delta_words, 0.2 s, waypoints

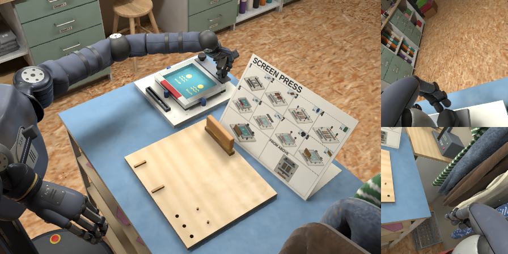R -236 734 425, 0 100 0, 99 0 -15, 96, tips 15 -12 123, 21 106 124, 4 106 125, -13 107 122, -28 104 102. L 132 985 1239, 0 100 0, -55 0 -83, 40, tips 15 -19 124, 24 -75 125, 6 -74 125, -10 -40 66, -22 -39 59. Base. Camera 1933, 0 72 69, 100 0 0

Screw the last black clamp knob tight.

R right 0t500500500 L up 1 cw 1 close 10t500496500i500503500m500503500r500500499l500499500 B500500500
